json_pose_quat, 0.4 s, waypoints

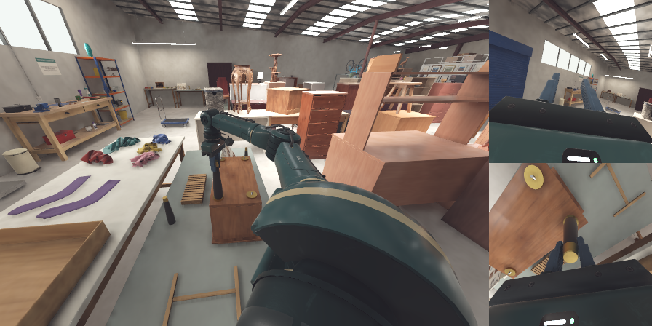R 491 -552 425, -1 0 -100, -15 99 0, 26. L 521 260 784, 89 -9 46, -10 -100 0, 42. Base. Head -60 29. Camera 75 -79 780, 44 -76 -48, -87 -50 0
{"right": {"position": [0.491, -0.552, 0.425], "rotation": [0.003, 0.078, -0.997, 0.001], "gripper": 0.026}, "left": {"position": [0.521, 0.260, 0.784], "rotation": [0.040, 0.521, -0.027, 0.852], "gripper": 0.042}, "base": [0.000, 0.000, 0.000], "head": [-1.047, 0.499]}

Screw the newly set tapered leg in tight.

{"right": {"position": [0.492, -0.549, 0.425], "rotation": [0.003, 0.420, -0.908, 0.002], "gripper": 0.038}, "head": [-1.044, 0.499]}
